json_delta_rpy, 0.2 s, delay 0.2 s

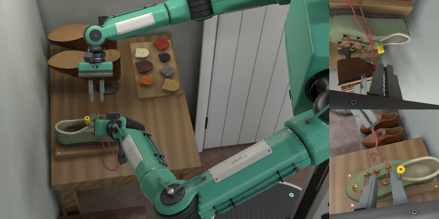R 716 -103 201, -7 66 -75, 99 15 4, 22. L 686 15 213, 55 -55 -62, 83 38 41, 4. Base. Camera 414 937 1450, 5 -63 -78, -100 -8 0

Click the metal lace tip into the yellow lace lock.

{"right": {"position": {"x": 1.3, "y": 0.3, "z": 1.6}, "rotation": {"roll": 0.3, "pitch": 0.5, "yaw": 0.2}}, "left": {"position": {"x": 10.2, "y": -24.4, "z": -11.8}, "rotation": {"roll": -3.4, "pitch": -1.4, "yaw": -0.6}, "grip": 0.00}}
